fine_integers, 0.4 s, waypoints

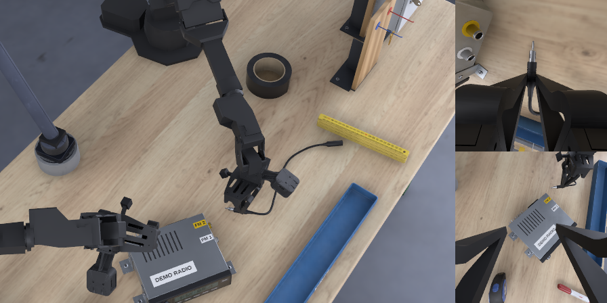R 322 -182 213, 7 54 -84, 98 11 16, 66. L 462 37 47, 10 -25 -96, 8 97 -24, 10. Camera 708 -735 1481, -20 52 -83, 91 41 4
32185,-18194,21289,-17855,-20838,-6909,6600,46199,3661,4722,971,30063,-3750,1048

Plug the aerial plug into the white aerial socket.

32173,-18199,21272,-17863,-20834,-6910,6600,47218,2130,4573,-4520,30305,-5168,48
